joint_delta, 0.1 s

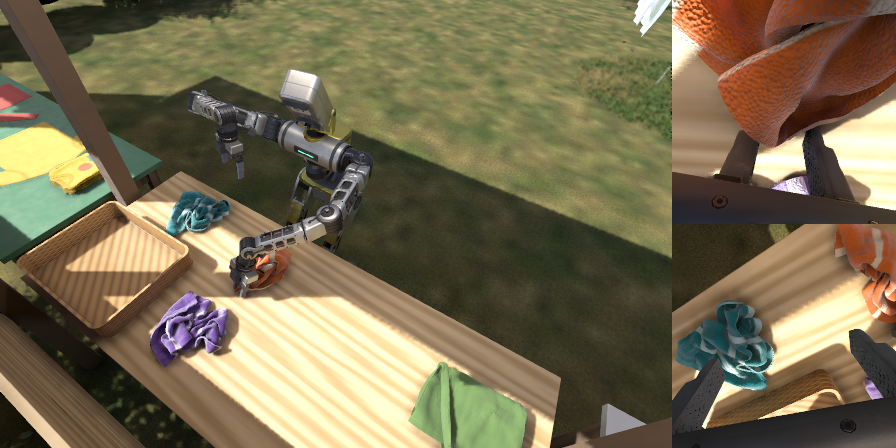R joints 125 43 -86 108 -61 106 -92, 359 -157 1109, 8 0 -100, 30 95 2, 109. L joints 87 12 -101 55 84 -61 31, 632 64 815, 33 -9 -94, 28 96 0, 35. Torso joints 333. Base. Camera 1016 651 1936, -58 -31 -75, -53 85 6

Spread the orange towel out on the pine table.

L500500500500500500500495 B500500500
